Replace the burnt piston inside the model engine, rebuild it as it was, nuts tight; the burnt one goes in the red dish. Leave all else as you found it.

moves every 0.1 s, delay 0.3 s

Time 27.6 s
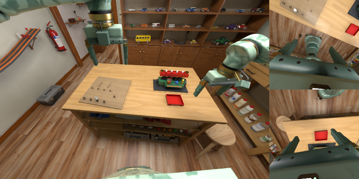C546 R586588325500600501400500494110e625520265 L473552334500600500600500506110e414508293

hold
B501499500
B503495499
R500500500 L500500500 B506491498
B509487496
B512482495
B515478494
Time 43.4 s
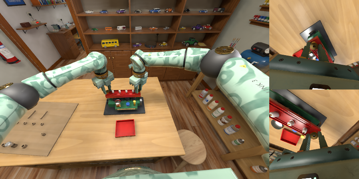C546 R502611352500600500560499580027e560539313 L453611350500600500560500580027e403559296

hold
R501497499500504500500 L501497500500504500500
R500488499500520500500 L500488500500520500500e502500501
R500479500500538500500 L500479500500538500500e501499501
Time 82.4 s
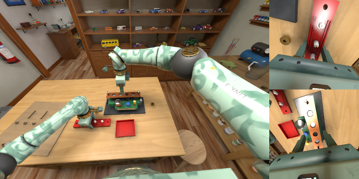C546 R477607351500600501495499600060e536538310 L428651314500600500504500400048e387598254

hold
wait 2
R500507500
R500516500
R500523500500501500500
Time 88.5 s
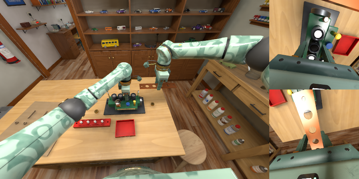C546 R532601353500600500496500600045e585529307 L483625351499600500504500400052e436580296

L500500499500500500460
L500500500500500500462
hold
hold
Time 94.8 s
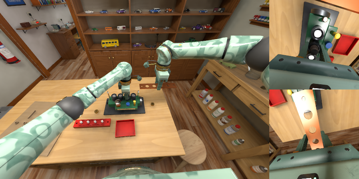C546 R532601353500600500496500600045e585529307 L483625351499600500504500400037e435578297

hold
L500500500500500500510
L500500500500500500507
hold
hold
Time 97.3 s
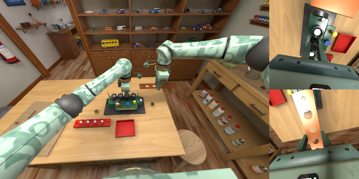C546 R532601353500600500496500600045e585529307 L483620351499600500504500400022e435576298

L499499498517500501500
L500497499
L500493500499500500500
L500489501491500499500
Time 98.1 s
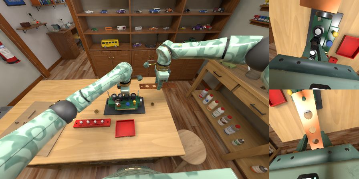C546 R532601353500600500496500600045e585529307 L483617351499598520504520402022e428580295

L500480496
L499482484
L498487472
L497496460
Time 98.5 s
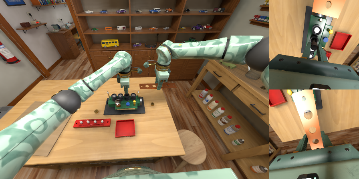C546 R532601353500600500496500600045e584529307 L483610351499600500504500400022e434571300

L497505452e471509492
L497513449
L497518450
L497522452
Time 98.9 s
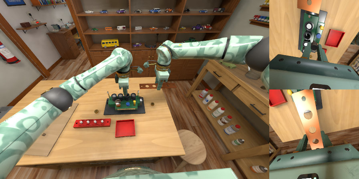C546 R532601353500600500496500600045e585529307 L483605340499600501504501400022e425569300

L497526455e486522485
L498530460
L498532465
L498531474
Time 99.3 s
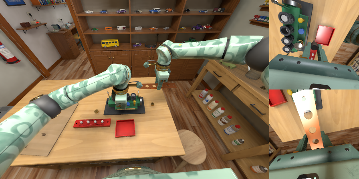C546 R532601353500600500496500600045e585529307 L481612319499600501504501400022e415575295

L499528484
L500522491e501520485
L500514496
L500507499
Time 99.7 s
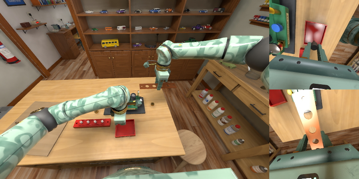C546 R532601353500600500496500600045e585529307 L480625305499600501504501400022e411586288

hold
hold
hold
L500499499
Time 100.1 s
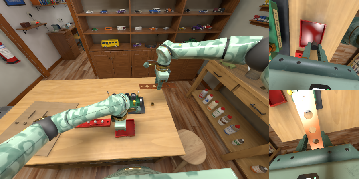C546 R532602353500600500496500600045e585529307 L480632302499600500504500400022e412592283

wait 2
L499507501
L499514502
L499518502
L499519501
L500516500
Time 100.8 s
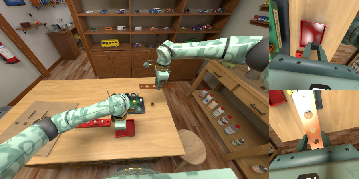C546 R532602353500600500496500600045e584529307 L480634303499600500504500400022e412593282

L500511499
L500505499e501506494
hold
hold
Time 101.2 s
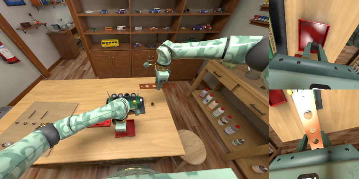C546 R532602353500600500496500600045e585529307 L480642303499600500504500400022e412597278

L500501500500500500520
hold
hold
hold
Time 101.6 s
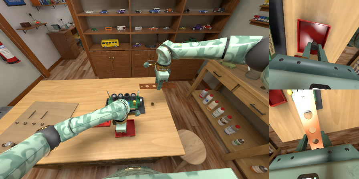C546 R532602353500600500496500600045e584529307 L480643303500600501504501400022e413599277

hold
hold
hold
hold
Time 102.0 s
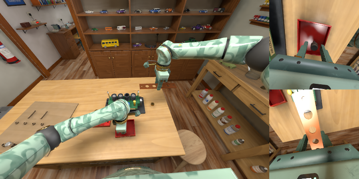C546 R532602353500600500496500600045e584529307 L480643303499600500504500400042e413599277

L500491499
L499482499
L494476499
L486475498
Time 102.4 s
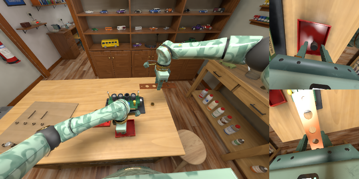C546 R532602353500600500496500600045e584529307 L480643303499600500504500400042e413599277

L472478495
L458483493e461487489
L451487492e456490479
L449490491e456488474
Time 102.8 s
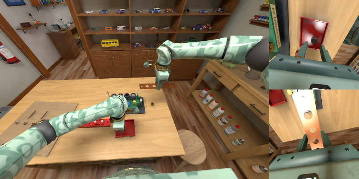C546 R532602353500600500496500600045e584529307 L477634303500600501504501400042e409593281

L448492491e457486469
L448494491e459486465
L447495492e461484462
L447495492e464481461
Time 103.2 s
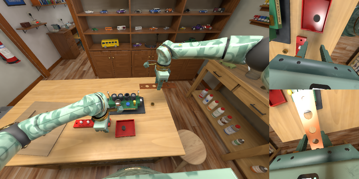C546 R532601353500600500496500600045e585529307 L457627300500600501504501400042e391587273

L448496492e468477460
L449497491e472473460
L448497491e474468459
L448497492
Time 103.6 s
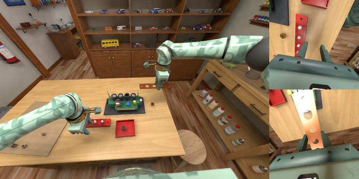C546 R532601353500600500496500600045e585529307 L434625296500600501504501400042e373580256

L447497492
L448498492
L448498492
L448499492
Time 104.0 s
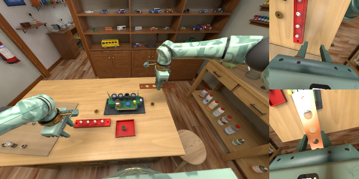C546 R532601353500600500496500600045e585529307 L411624293500600500504500400042e362566239

L449499492
L449499492
L448500492
L448501492
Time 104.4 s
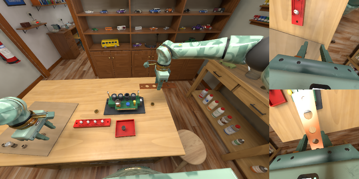C546 R532601353500600500496500600045e585529307 L388623289500600500504500400042e358544228

L448502492
L448502492
L449503492
L452504492
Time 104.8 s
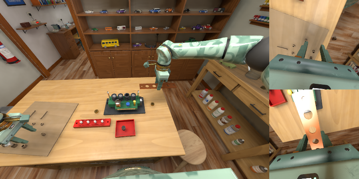C546 R532601353500600500496500600045e585529307 L365624286500600500504500400042e359532223

L459506493
L467506495
L478507496
L488507498
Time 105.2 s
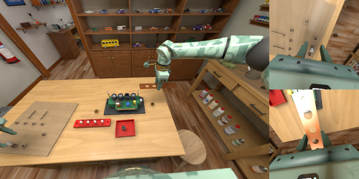C546 R532601353500600500496500600045e585529307 L343625282500600500504500400042e359532223

L494505499
hold
hold
hold
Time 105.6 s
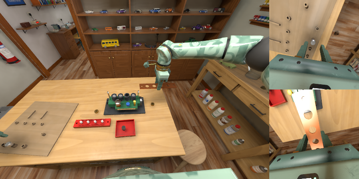C546 R532601353500600500496500600045e585529307 L332628281500600500504500400042e358536224

hold
L498505500
L496512500
L496519501
L496523501
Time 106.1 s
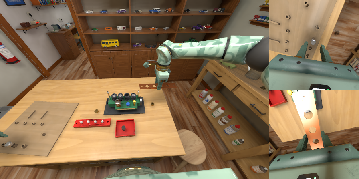C546 R532601353500600500496500600045e585529307 L332629281500600500504500400042e358537224

L497519501
L499512500
L500506500
hold
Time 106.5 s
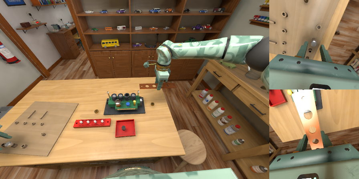C546 R532601353500600500496500600045e585529307 L330637281500600500504500400042e358543226

hold
L500499499500500500460
L500499499500500500460
L500499499500500500463
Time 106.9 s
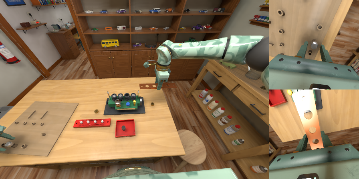C546 R532601353500600500496500600045e585529307 L330640281500600500504500400042e358546227

hold
hold
hold
L500493500
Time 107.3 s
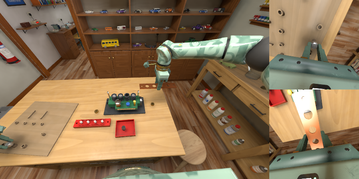C546 R532601353500600500496500600045e585529307 L329640281500600500504500400022e358546227

L501485500
L502477500
L506473502
L517474507
L529478512
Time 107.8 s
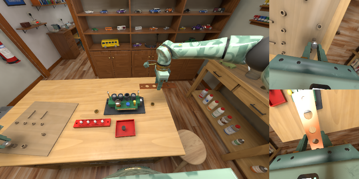C546 R532601353500600500496500600045e585529307 L330636281500600500504500400022e358544226

L539481517
L545483520
L547485521
L547488521
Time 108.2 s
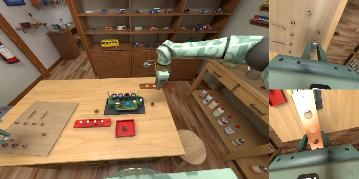C546 R532601353500600500496500600045e585529307 L339625285499600500504500400022e358536224

L547489521
L547489520
L548490521
L548491521
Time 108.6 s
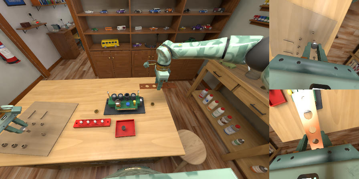C546 R532601353500600500496500600045e585529307 L359619295499600500504500400022e358538226

L548491522e508538530
L548492521
L548492521
L548493521
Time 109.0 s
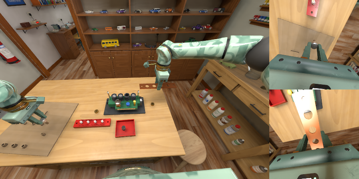C546 R532601353500600500496500600045e585529307 L380615304500600500504500400022e359554233

L549493521
L549493521
L548493521
L548494521
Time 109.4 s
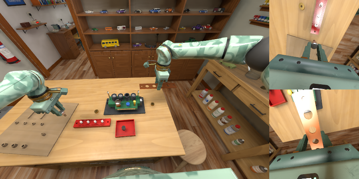C546 R532601353500600500496500600045e585529307 L401611314499600500503500400022e364566249

L548494521
L548494521e532503538
L549495521e535503536
L549496521e536500534
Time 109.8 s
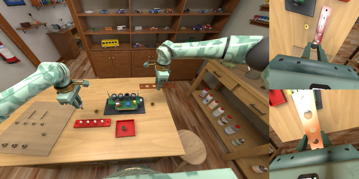C546 R532601353500600500496500600045e585529307 L423609323499600500503500400022e375570267

L548496521e538499531
L548496522e541498529
L548496522e543498525
L548497521e546498522
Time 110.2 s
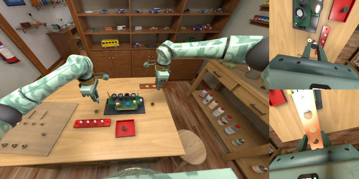C546 R532601353500600500496500600045e585529307 L444607333499600500504500400022e390570284

L547499521e547498518
L546501520e548499515
L540502518
L531503514
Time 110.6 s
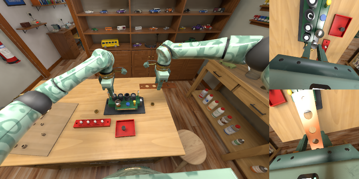C546 R532601353500600500496500600045e584529307 L465605342499600500503500400022e409569296

L521506509
L512507505
L505505503
hold
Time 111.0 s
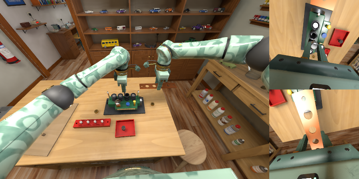C546 R532601353500600500496500600045e584529307 L481606349499600500503500400022e428567301

hold
hold
hold
L500505499
L500512500
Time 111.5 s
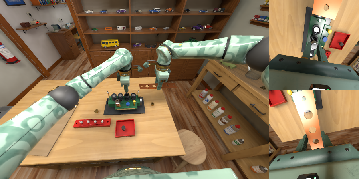C546 R532601353500600500496500600045e585529307 L483608351499600500503500400022e432568301

L500515500
L500516500
L499515500
L499512500
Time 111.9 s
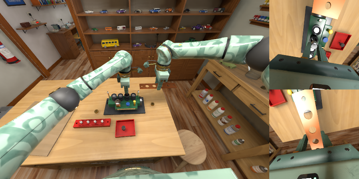C546 R532601353500600500496500600045e585529307 L483612351500600500503500400022e433569300

L500509499
L500506499
L500503499
hold
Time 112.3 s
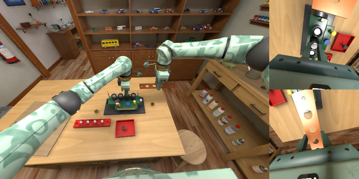C546 R532601353500600500496500600045e585529307 L483618351500600500504500400022e433573299

hold
L500501500500500500510
hold
L500500499
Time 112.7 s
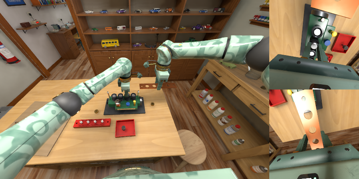C546 R532601353500600500496500600045e585529307 L483619351499600500503500400022e433574299

hold
hold
hold
L500492500
L500486500
